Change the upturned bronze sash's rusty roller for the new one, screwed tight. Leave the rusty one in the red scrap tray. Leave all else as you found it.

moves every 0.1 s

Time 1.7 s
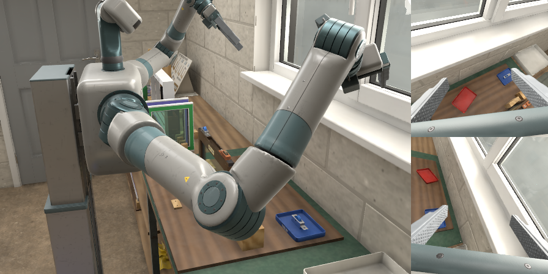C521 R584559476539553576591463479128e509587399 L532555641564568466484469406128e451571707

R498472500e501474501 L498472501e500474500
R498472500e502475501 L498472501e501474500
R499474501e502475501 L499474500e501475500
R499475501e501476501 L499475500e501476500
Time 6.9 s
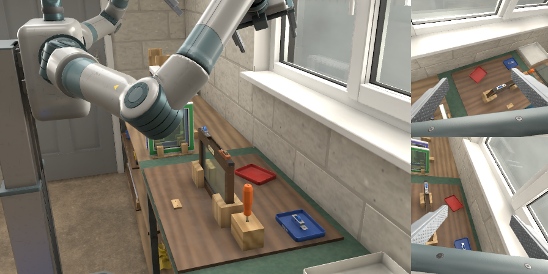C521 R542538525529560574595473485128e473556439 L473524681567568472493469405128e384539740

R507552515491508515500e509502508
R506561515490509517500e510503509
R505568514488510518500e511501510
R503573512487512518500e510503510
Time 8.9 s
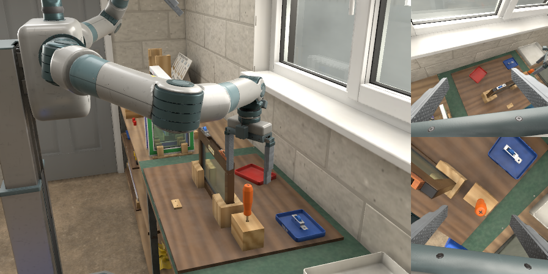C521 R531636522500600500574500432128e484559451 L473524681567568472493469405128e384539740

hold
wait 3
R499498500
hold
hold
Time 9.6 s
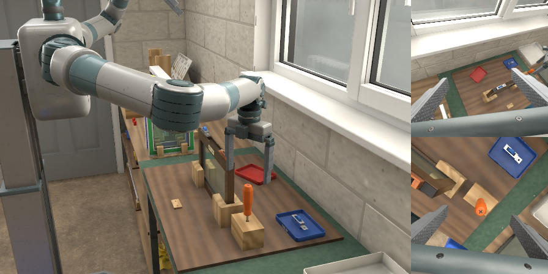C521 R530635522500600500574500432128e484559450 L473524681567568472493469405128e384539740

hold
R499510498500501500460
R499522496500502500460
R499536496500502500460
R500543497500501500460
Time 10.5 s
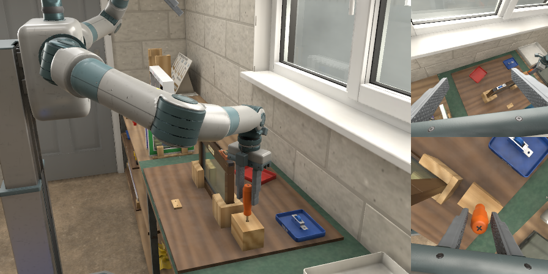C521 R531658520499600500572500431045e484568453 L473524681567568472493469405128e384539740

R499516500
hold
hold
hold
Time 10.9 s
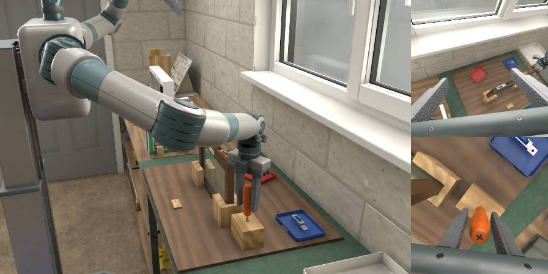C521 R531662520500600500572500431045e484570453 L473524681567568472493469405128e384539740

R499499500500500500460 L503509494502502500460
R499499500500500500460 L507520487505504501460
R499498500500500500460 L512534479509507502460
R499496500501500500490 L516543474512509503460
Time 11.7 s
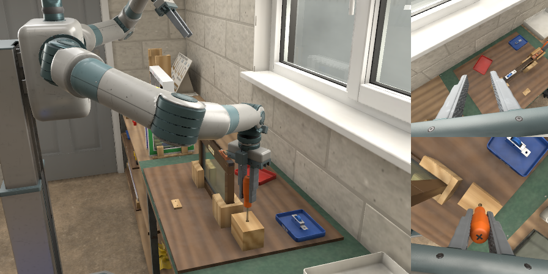C521 R531653520500600500570500428027e484566452 L483551665559578478475491403046e399546736

R499445500500515500500 L519554469514511502500
R499445501500519500500 L519554469515511502500
R497448504500522500500 L520553468515511501500e540519482
R495450507500523500500 L521553468514511500500e539519479
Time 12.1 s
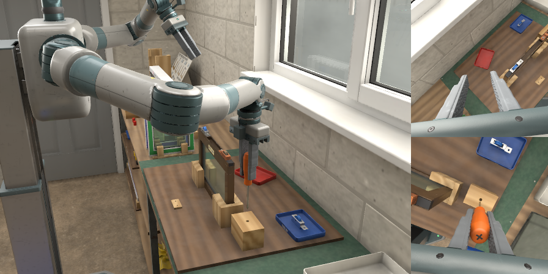C521 R530634521500600500551500414027e483560450 L491571654554583485462508408046e413552731

R492453514500523500500 L521553469514511499500
R490454521500522500500 L520553469514512498500
R488456527500522500500 L520552469515512498500
R488457529500522500500e516484519 L521552470514511498500
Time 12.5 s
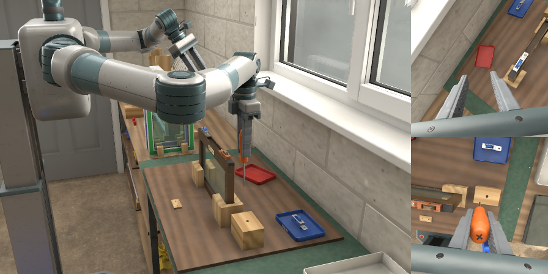C521 R527618529501600500525500403027e486554452 L499590643554584492450524417046e427560722

R487458530500523501500e517482521 L520550471514510498500
R487458529500523500500 L518546473513510498500
R486460531500522500500 L514537477510508498500
R485464533500522500500 L510527483507506498500
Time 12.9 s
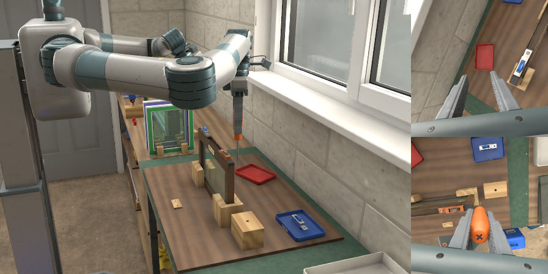C521 R523604539501600500498500400027e491548459 L506606634555584498442537428046e437568712

R483472537500522500500 L505515491504504499500
R481479541500523500500
R480486545500522500500
R480491546500522500500e519490538
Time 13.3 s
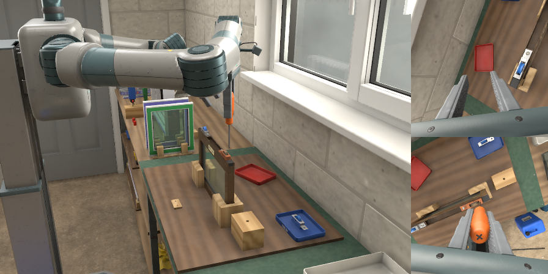C521 R517597553501600500471500404027e498544470 L507609633555584499440539430046e439570710

R482495541500519500500e517493537
R485498533500516500500e513495530
R490504521501510500500
R494510509
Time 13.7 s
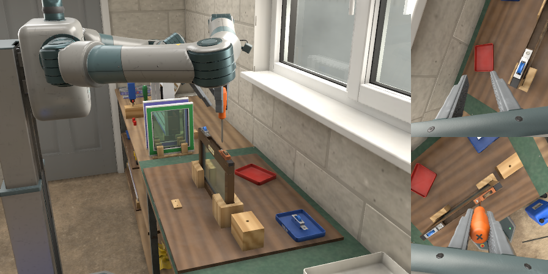C521 R512598564501600500454500411027e502542481 L507609633555584499440539430046e439570710

R497509502
L499499499
R499500500500500500500
hold
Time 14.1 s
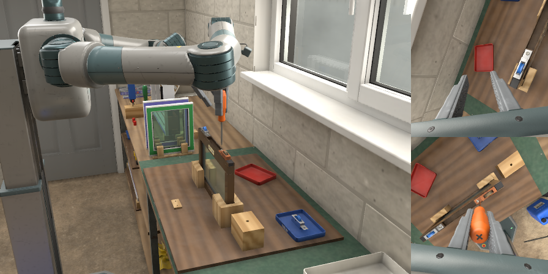C521 R512600564501600500454500411027e502543481 L507609632555584499440539430046e439570710

hold
hold
hold
L498498500
hold
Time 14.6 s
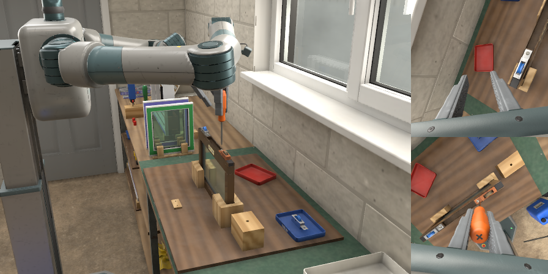C521 R512600564501600500454500411027e503543481 L507609633555584499440539430046e439570710

L498498500
hold
hold
R499503502
R499507504
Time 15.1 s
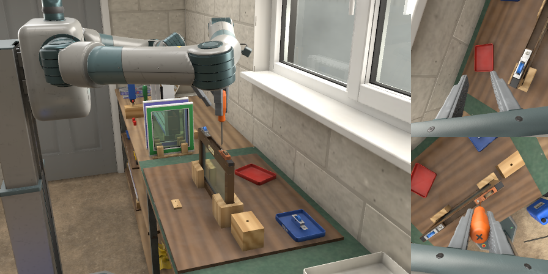C521 R512600565501600500454500411027e503543481 L507609633555584499440539430046e439570710

R500509505500500501500
R500509504
R500508502
R499507500
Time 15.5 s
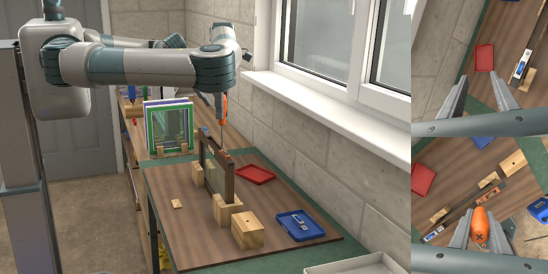C521 R513604566500600500454500411027e503546482 L507609633555584499440539430046e439570710

R498506500
R498506500
hold
hold
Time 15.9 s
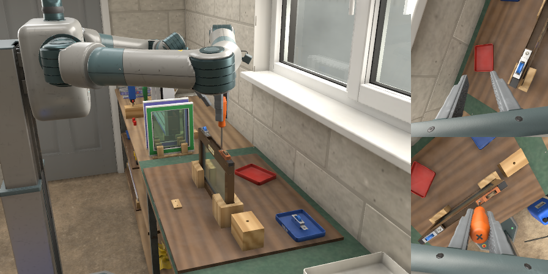C521 R512605566500600500454500411027e503547482 L507608632555583499440539430046e439570710

hold
R499502500500477500500
R499502500501454500500
R499502500501437500500
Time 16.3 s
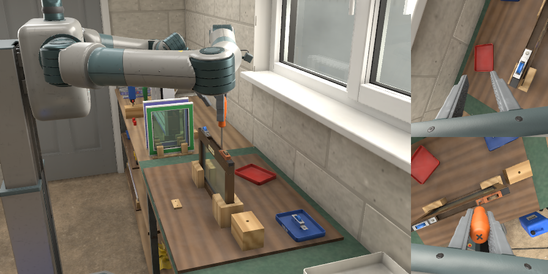C521 R512605566500600500485500401027e503547482 L507609633555584499440539430046e439570710

R499502500501433500500
R499502500500432500500e501504501
R499502500500431500500
R499502500500431500500
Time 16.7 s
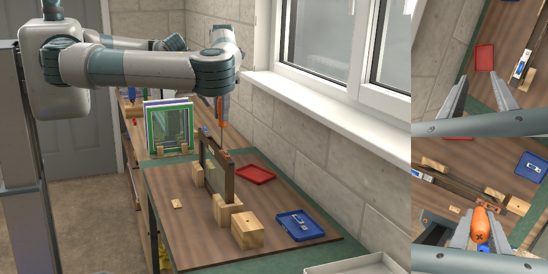C521 R512605566499600500563500422027e503548483 L507609633555583499440539430046e439570710

R499502500501431500500e501502500
R499501500501432500500
R499501500501431500500
R499501500500431500500
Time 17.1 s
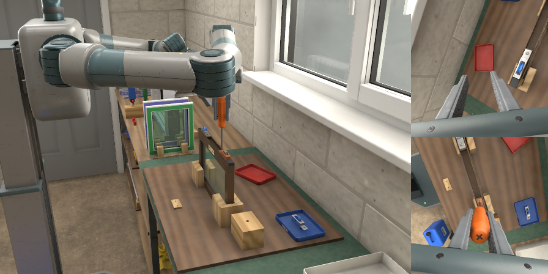C521 R512605566499600500600501495027e503548483 L507609633555583499440539430046e439570710

R499501500500431500500
R499501500500431500500
R499501500500431500500e501501501
R499501500500432500500
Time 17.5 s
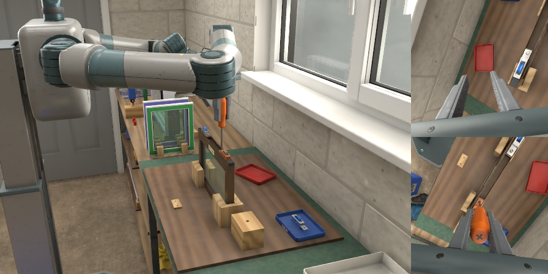C521 R512605566500600499571501571027e503549483 L507609633555583499440539430046e439570710

R499501500500432500500
R499501500500432500500
R499501500500431500500
R499501500500431500500e500502500
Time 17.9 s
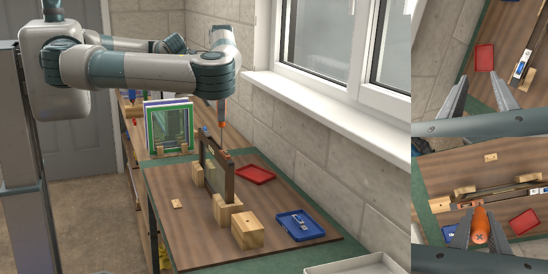C521 R512605566500600499495501600027e503550483 L507609633555583499440539430046e439570710

R499501500500431500500
R499501500500432500500
R499500500500435500500
R499496500500452500500
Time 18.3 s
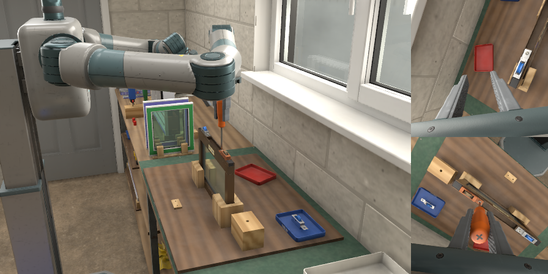C521 R512605566500600500424501565027e503550483 L507609633555584499440539430046e439570710

R499492500500476500500 L499499500
R499491500500511500500
R498494500500541500500e501494502
R498497500500560500500
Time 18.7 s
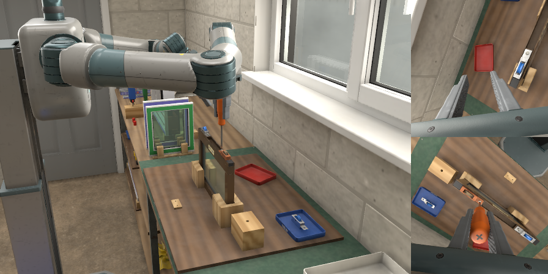C521 R512603566500600499437500578027e503549483 L507609633555584499440539430046e439570710

R499499500500566500500
R499499500500567500500
R499499500500568500500
R499499500500568500500
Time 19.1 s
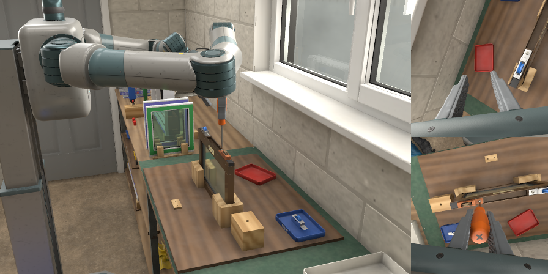C521 R513603566500600499514501599027e503548483 L507609633555584499440539430046e439570710

R498500500500568500500e501498501
R498500500500568500500
R498499500500568499500
R499499500500568499500
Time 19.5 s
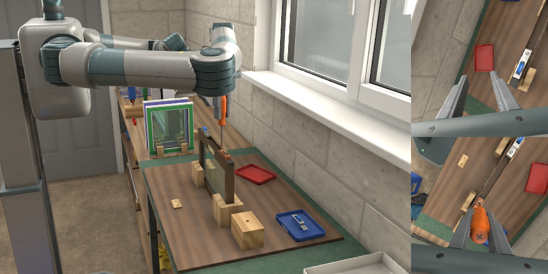C521 R512604566500600500583501556027e503548483 L507609632555584499440539430046e439570710

R499499500500568500500e500496502
R499500500500568500500
R499499500500568500500
R498500500500568500500
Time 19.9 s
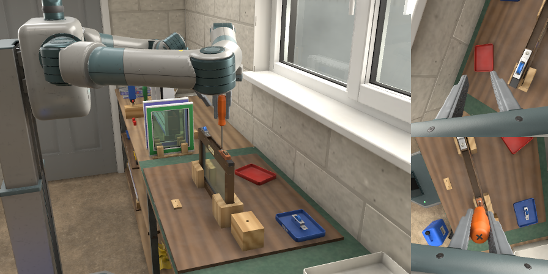C521 R513604566499600500597501476027e503547482 L507609633555584499440539430046e439570710

R498499500500568500500
R498500500500568500500e500498501
R499499500500568500500
R499499500500568500500
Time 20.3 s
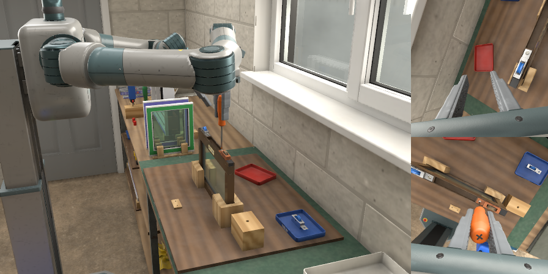C521 R512604566499600501547501412027e503546482 L507609633555584499440539430046e439570710

R499499501500568500500
R499500500499568500500e501497503
R499500500499565500500
R499502500499553500500
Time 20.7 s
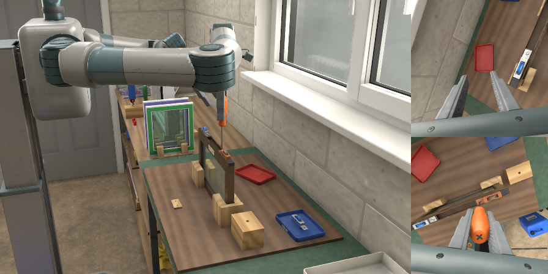C521 R513604566500600500468500405027e503545482 L507609632555584499440539430046e439570710

R498504500500537499500
R498504500500520500500
R499502500500509500500
hold
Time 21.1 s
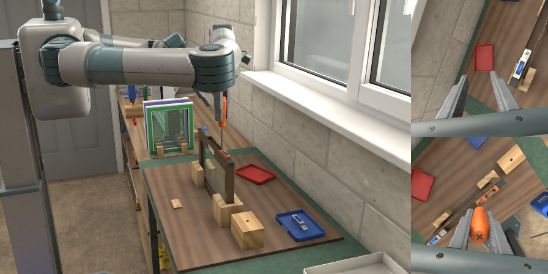C521 R512605566500600500445500416027e503545482 L507609632555583499440539430046e439570710

hold
hold
R498501500500476500500
R498501500500453500500
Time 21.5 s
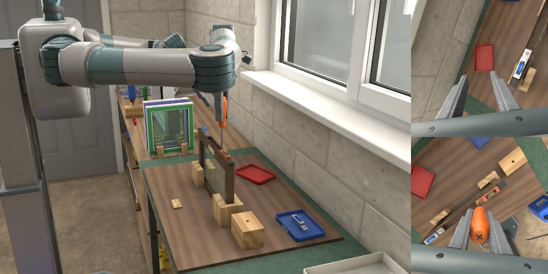C521 R512605566499600500450500413027e503545482 L507609633555584499440539430046e439570710

R499501500501436500500e500503500
R499501500501432500500
R499501500501431500500
R499501500501431500500
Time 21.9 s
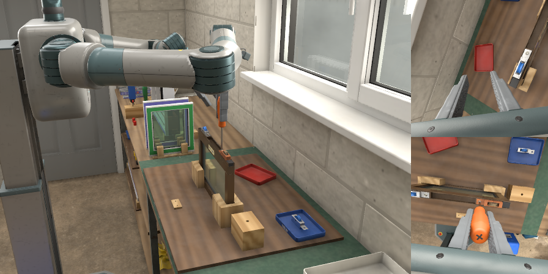C521 R512605566499600500536500407027e503546482 L507609633555583499440539430046e439570710

R499501500500431500500e501503502
R499501500500431500500
R498501500500431500500
R498501500501431500500
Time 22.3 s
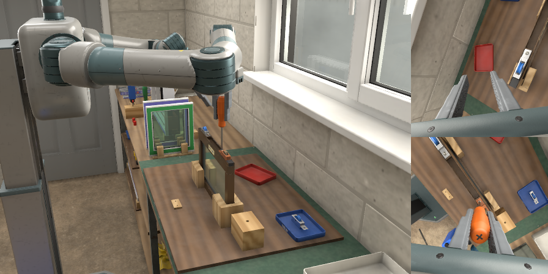C521 R512605566499600499593500464027e503547483 L507609633555584499440539430046e439570710

R499501500501430500500
R499501500501430500500e501502501
R499501500500431500500
R499501500500431500500
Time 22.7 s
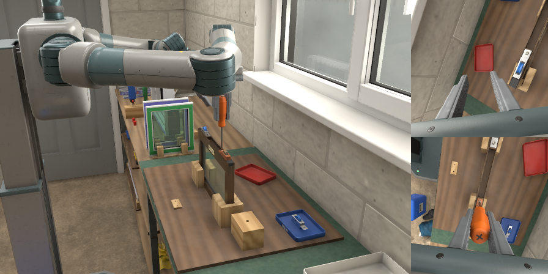C521 R512605566500600499589501545027e503547483 L507609632555584499440539430046e439570710

R499501500500431500500
R499501500500431500500
R499501500500431500500
R499501500500430500500e501501501
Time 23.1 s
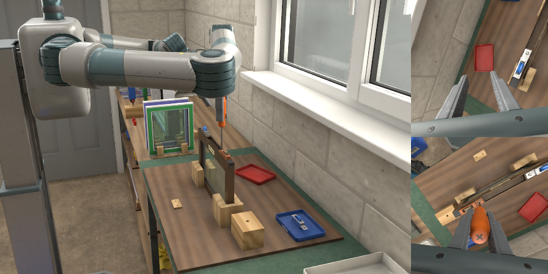C521 R512605566500600499526501597027e503549483 L507609633555584499440539430046e439570710

R499501500500430500500
R499501500500431500500
R499501500500431500500
R499500500500434500500
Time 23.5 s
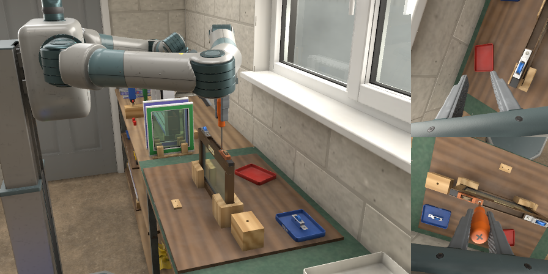C521 R512605566500600499446501584027e503549483 L507609633555583499440539430046e439570710

R499496500500451500500
R499492500500475500500
R499491500500511500500e501495501
R499494500500541500500e500494501
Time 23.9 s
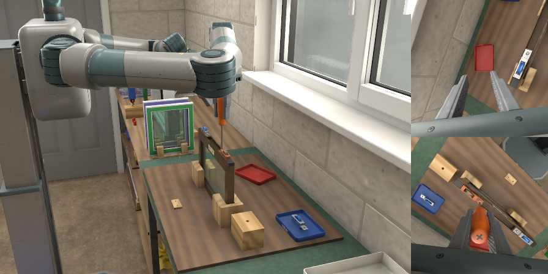C521 R513603566500600500431500572027e503548483 L507609633555584499440539430046e439570710

R498497500500559500500e500494500
R498499500500566500500
R499499500500567500500
R499500500500568500500
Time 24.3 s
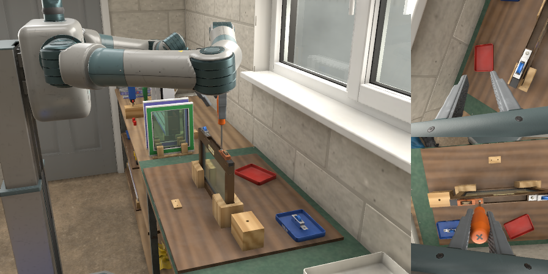C521 R513603566500600499503501600027e503547483 L507609633555584499440539430046e439570710

R499500500500568500500
R498500500500568500500
R498499500500568500500
R498499500500568500500e500497500
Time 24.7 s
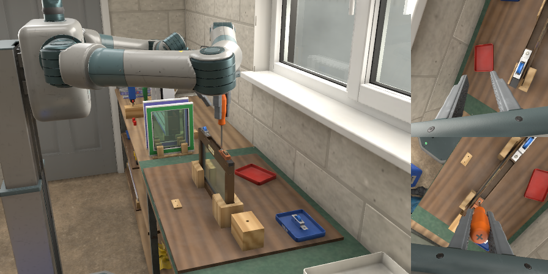C521 R512603566499600500576501565027e503547483 L507609633555584499440539430046e439570710

R499499500500568500500
R499499500500568499500
R499500500500568499500
R498500500500568500500e500497501
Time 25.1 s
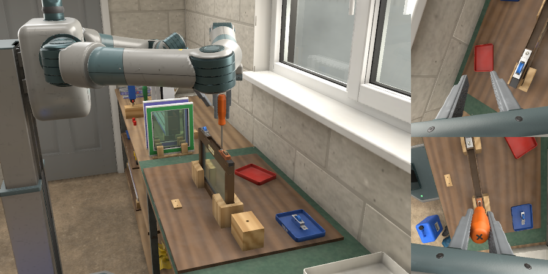C521 R512603566500600500600500497027e503546482 L507609632555584499440539430046e439570710

R498500500500568500500
R499499500500568500500
R499499501500568500500
R499499500500568500500
